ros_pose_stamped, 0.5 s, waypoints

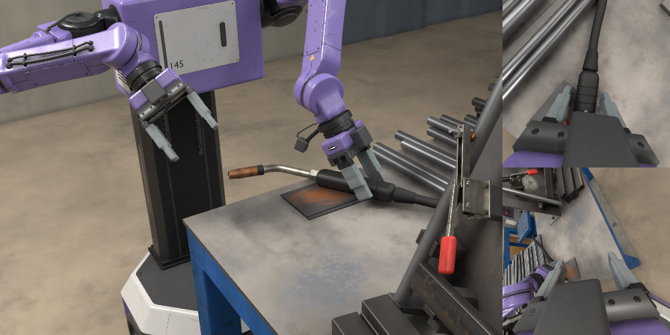R 489 -175 179, 68 27 -68, -17 -84 -51, 80. L 588 143 28, 46 26 -85, 48 -88 -1, 55. Camera 1442 -517 633, -80 38 -46, 46 89 -7
right_pose: {position: {x: 0.4890, y: -0.1747, z: 0.1788}, orientation: {x: -0.899, y: 0.175, z: -0.339, w: 0.218}}
right_gripper: {position: 0.0797}
left_pose: {position: {x: 0.5875, y: 0.1429, z: 0.0280}, orientation: {x: -0.932, y: -0.238, z: -0.265, w: 0.071}}
left_gripper: {position: 0.0552}

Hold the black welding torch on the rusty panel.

right_pose: {position: {x: 0.4988, y: -0.1426, z: 0.1743}, orientation: {x: -0.912, y: 0.126, z: -0.334, w: 0.201}}
left_pose: {position: {x: 0.5998, y: 0.1497, z: 0.0239}, orientation: {x: -0.965, y: -0.251, z: -0.069, w: 0.019}}
